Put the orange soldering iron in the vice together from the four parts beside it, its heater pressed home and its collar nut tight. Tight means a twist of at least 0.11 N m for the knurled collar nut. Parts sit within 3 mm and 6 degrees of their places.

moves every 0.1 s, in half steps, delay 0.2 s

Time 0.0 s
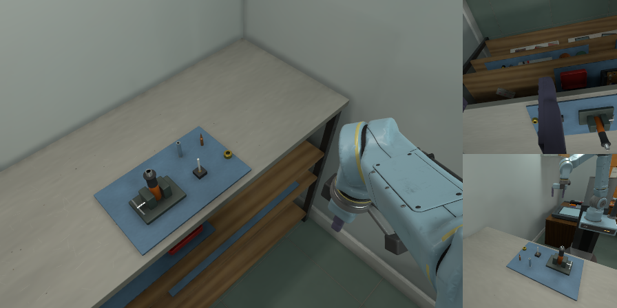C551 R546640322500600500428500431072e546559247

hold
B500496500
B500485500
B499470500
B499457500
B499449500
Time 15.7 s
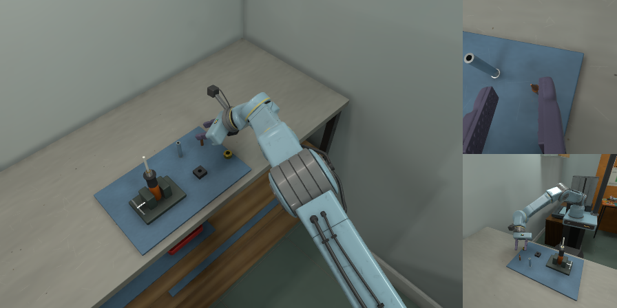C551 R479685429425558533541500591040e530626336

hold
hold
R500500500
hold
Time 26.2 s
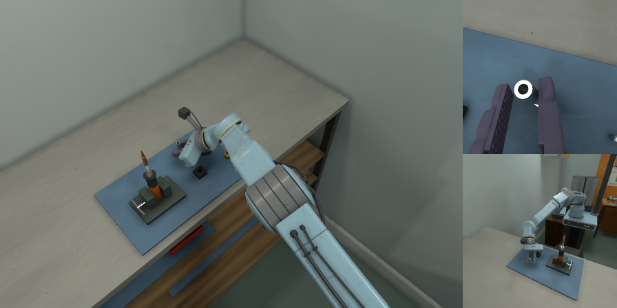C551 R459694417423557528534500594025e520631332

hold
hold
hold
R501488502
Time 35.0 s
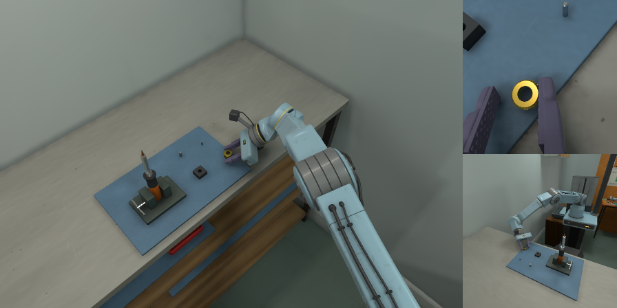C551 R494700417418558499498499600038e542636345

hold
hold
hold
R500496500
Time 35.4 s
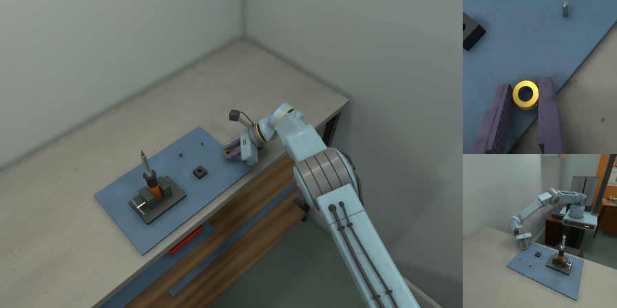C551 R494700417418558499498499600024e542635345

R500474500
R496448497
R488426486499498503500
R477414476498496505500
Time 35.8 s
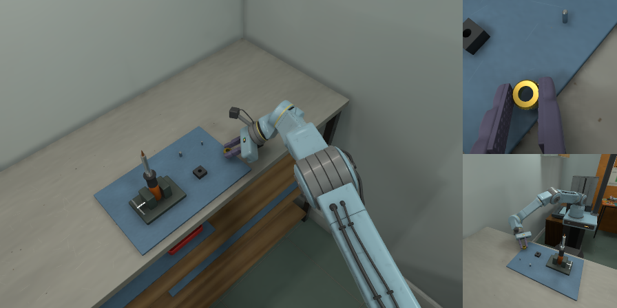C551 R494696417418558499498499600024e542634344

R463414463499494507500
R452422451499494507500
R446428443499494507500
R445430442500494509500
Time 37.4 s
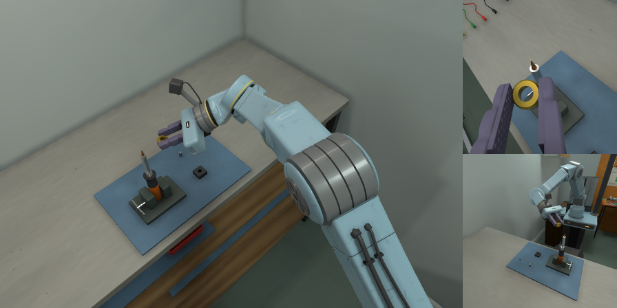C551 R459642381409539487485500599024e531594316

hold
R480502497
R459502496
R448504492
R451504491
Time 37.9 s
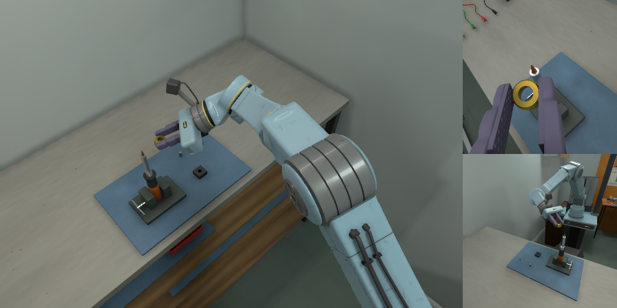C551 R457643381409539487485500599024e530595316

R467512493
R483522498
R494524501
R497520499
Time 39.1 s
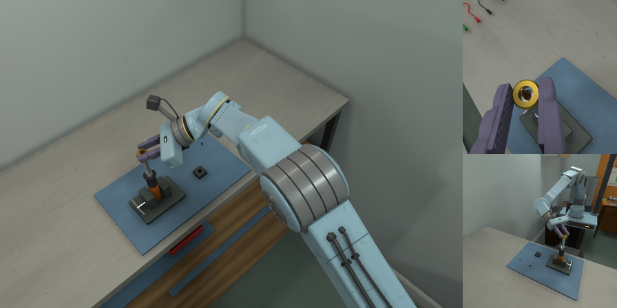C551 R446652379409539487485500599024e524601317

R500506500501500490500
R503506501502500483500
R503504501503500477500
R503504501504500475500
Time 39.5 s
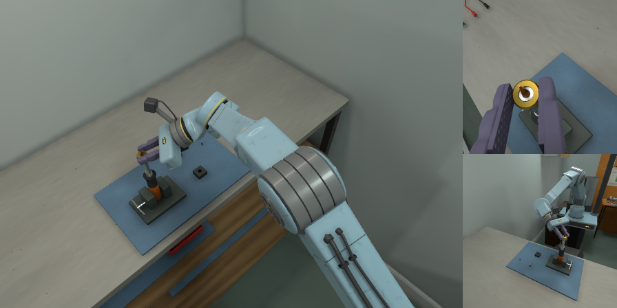C551 R446653379411544487485500599023e523602317

R500502500503500485500
R500502500
hold
hold
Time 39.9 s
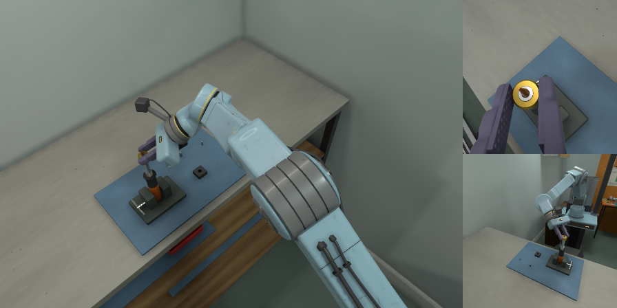C551 R447654379418555488485500599024e520602315

R500502500
R500516500499500498500
R500532500501500497500
R500540500501500497500
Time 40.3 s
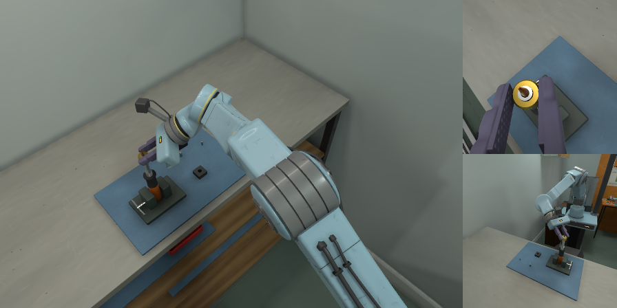C551 R447655379418555488485500599024e520602315

R500538500
R500530500
R500524500499500498500
R500518500
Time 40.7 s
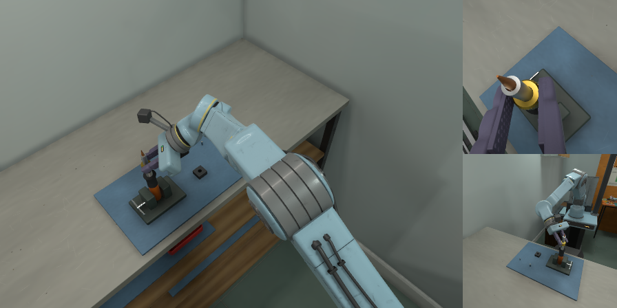C551 R447663379419557488485500599024e519604316

R500514500502502499500
R502508499502512499500
R501504502500526500500
R504504503500534500500e486472462
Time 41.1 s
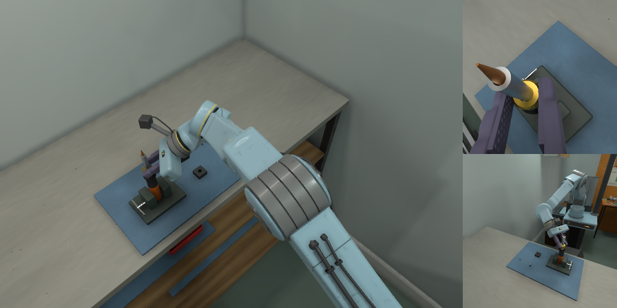C551 R447666379419557490487500599023e518606316

R504504503500536500500
R504504503499536498500
R504504503499536498500
R503504501499536498500
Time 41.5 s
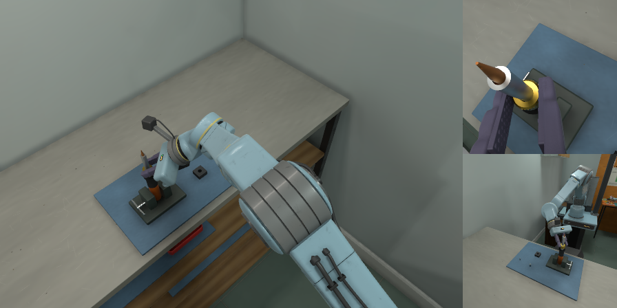C551 R447666380418557510512500599023e516600309

R503504501499532498500
R503504501499518498500
R500502500500506500510
R500502500500502500507
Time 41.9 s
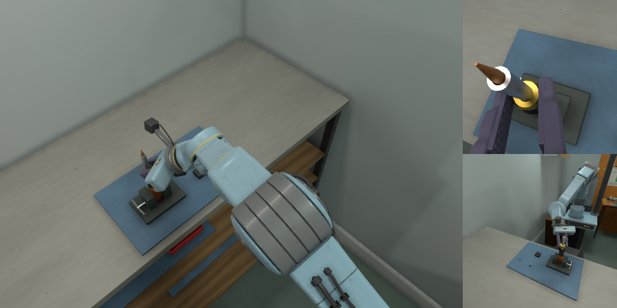C551 R448666380423557529536500593023e514595301

hold
hold
R500500500500498500500
R499500503502490508500
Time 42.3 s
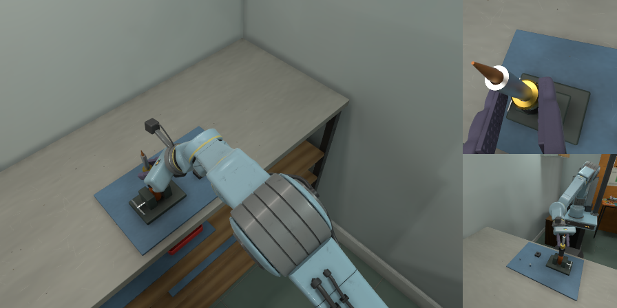C551 R448667380424557530537500593031e513595300

R499502503504484516500
R500504504507478521500
R499504503506474524500
R499504503505474525500
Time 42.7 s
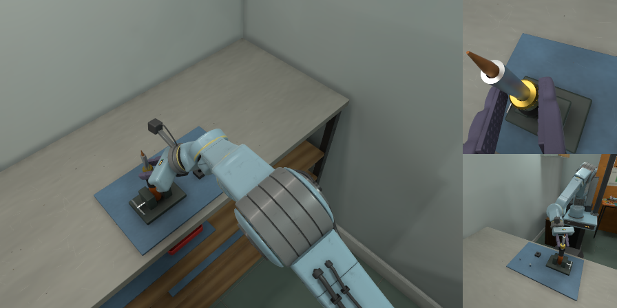C551 R448667380417550525528500596031e515596303

R500502500503474526500
R499502498501472527500
R500504500501472527500
R500504500501472527500
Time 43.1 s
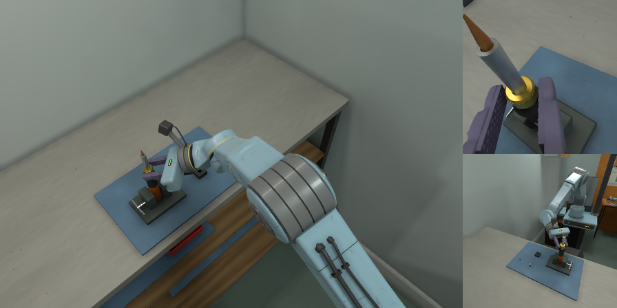C551 R448667381406533508509500600031e519602314

R500502500498476526500
R500500500497484515500
R502500499500494504500
hold
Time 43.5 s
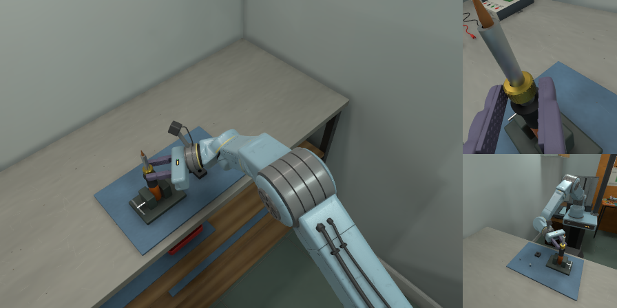C551 R448668380402515490490500599031e523612325

R500502500
hold
hold
R498500505
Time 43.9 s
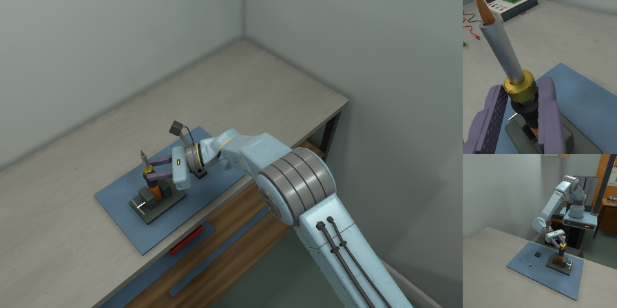C551 R448668380402514489489499599031e524613326

R497500511
R481500506
R461500499
R450500496
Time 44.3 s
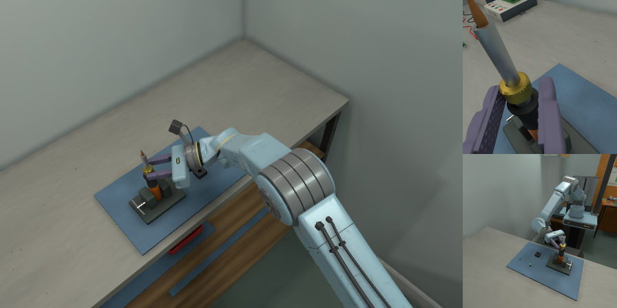C551 R447668381402514488488499599032e524614326

R454500496
R472500491
R493500483
R522500490
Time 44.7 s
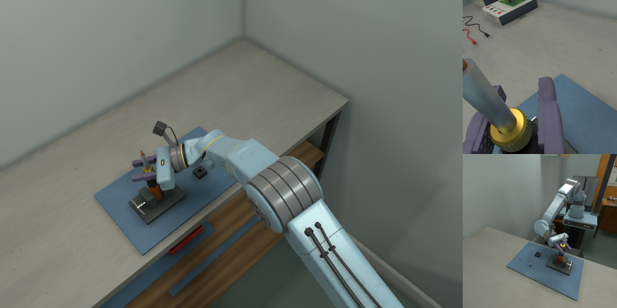C551 R438668380402514488488499599031e519617325

R541500500
R549500505
R544498505
R527500512e507500505
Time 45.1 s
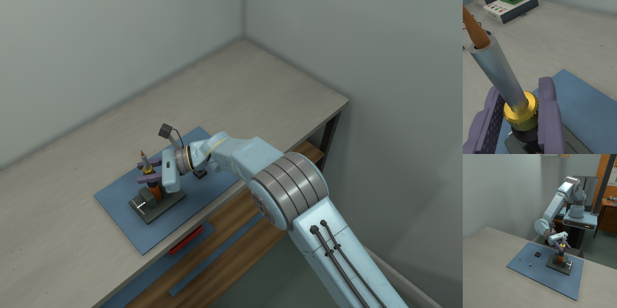C551 R443668379402514489489499599031e521614325

R505500518
R476500511
R462500501
R450500496
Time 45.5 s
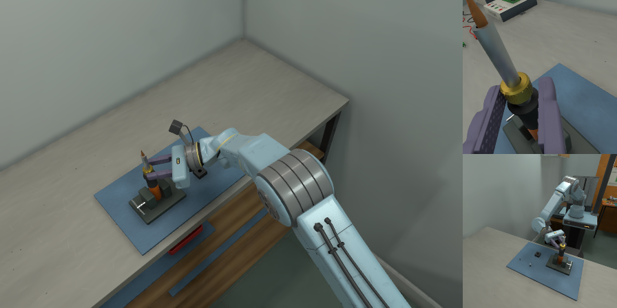C551 R447668381402514488488499599032e523614326

R451500495
R471500489
R496500484
R521498488
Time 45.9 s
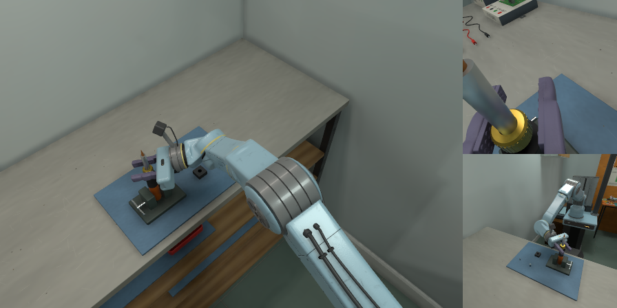C551 R438668380402514488488499599031e519618325

R538500499
R549502505
R549500505
R527500512
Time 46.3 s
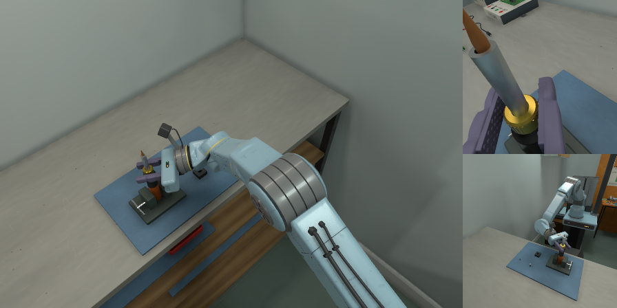C551 R443668379402514489489499599031e520614324

R505500518
R479502512
R462502501
R448500497
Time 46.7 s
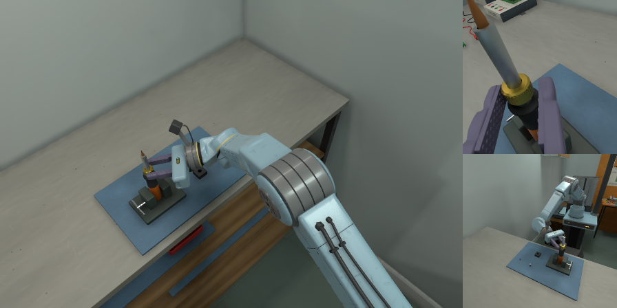C551 R447668381402514489488499599032e524614326

R452500497
R474500490
R496500484
R519500489
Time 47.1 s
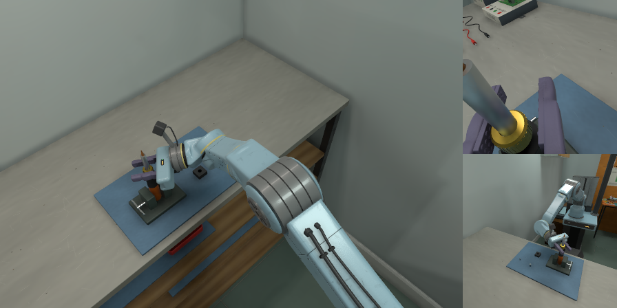C551 R438668380402514488488499599031e519618325

R538500499
R550500504
R547498506
R527500512
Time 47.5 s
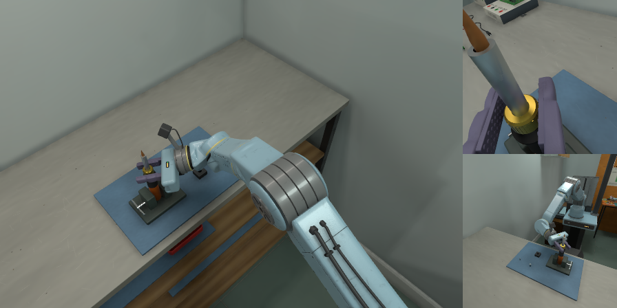C551 R443668379402514489489499599031e521614324

R505500518
R476502511
R459502500
R451502498e472520491
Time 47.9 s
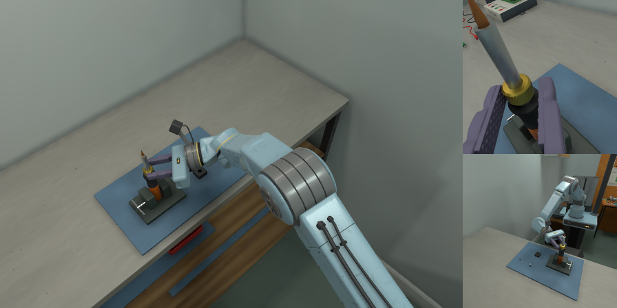C551 R447668381402514488488499599032e524614326

R454500496e471518489
R471500489
R493500483
R519498489
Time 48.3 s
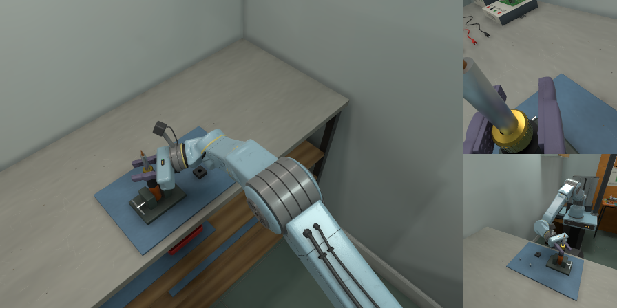C551 R438668380402514488488499599031e519618325

R538500499
R550500504
R549498505
R527500512
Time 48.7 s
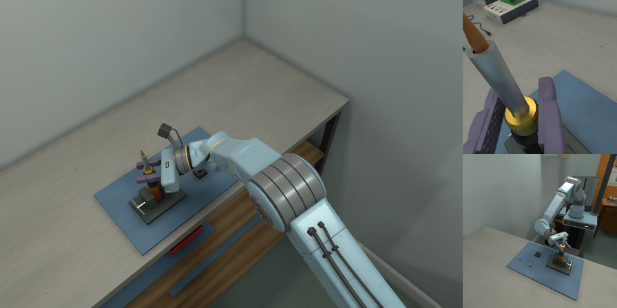C551 R443668379402514489489499599031e520615324

R505502518
R479502512
R459500500
R450500496
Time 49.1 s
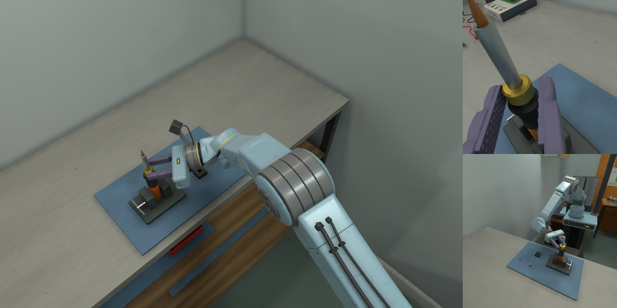C551 R447668381402514489488499599032e523614326

R454500496
R472500491
R493500483
R521500488
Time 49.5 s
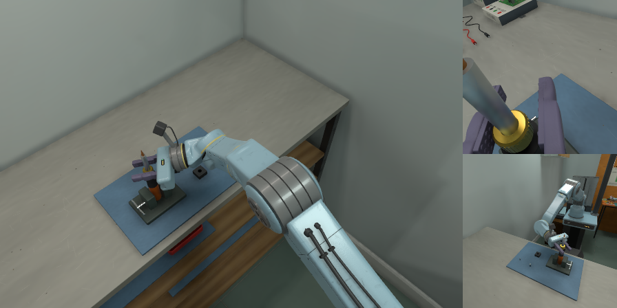C551 R438668380402514488488499599031e519617325

R541500500
R549500505
R548498503
R528500501
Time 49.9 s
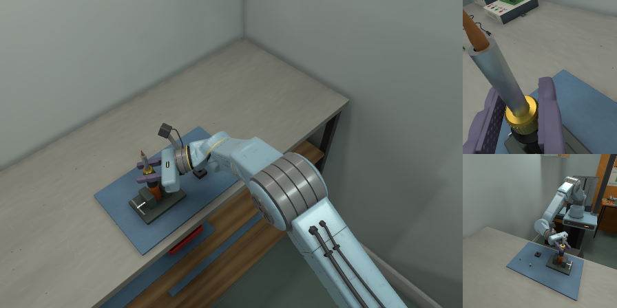C551 R443668379402514489489499599031e521614324

R511500499
R501500497
hold
hold
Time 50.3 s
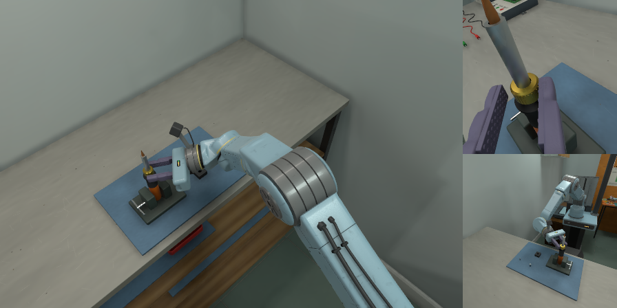C551 R448668379402514489489499599031e524612325

hold
R498500508
R494500517
R479500512
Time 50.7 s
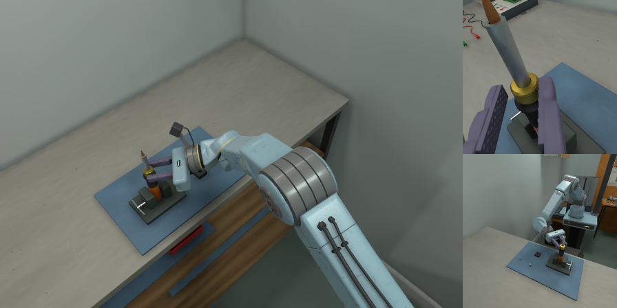C551 R448668380402514489489499599031e524612325

R462502501
R451500498
R452500497
R471500489
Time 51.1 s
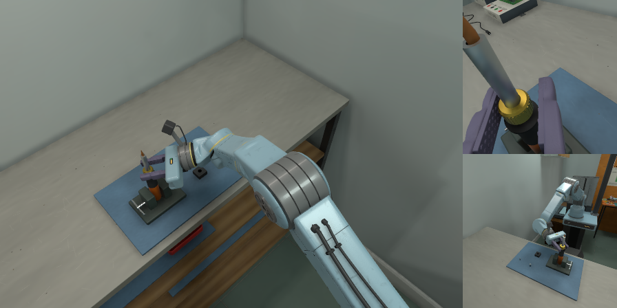C551 R442668381402514488488499599032e522616326

R495500482e490490487
R522500490
R539500501
R548500503
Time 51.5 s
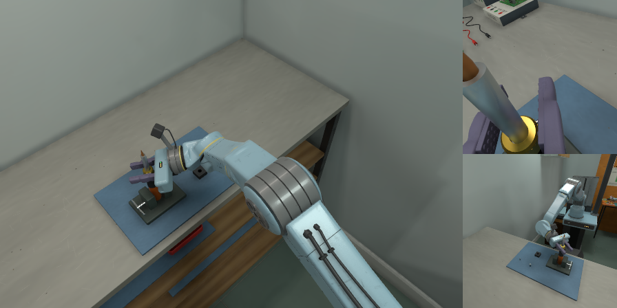C551 R438668378402514489489499599031e518616324

R547498506
R527500512
R505500518
R479500512
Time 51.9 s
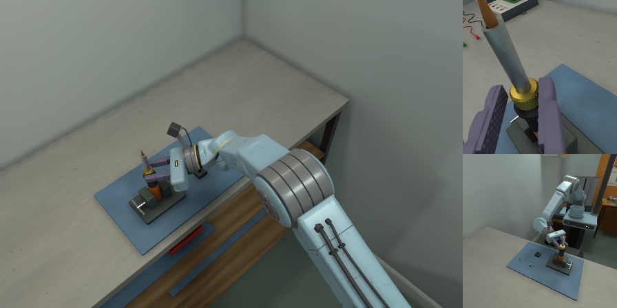C551 R448668380402514489489499599031e523613325

R460500502
R450500496
R453502494
R471500489
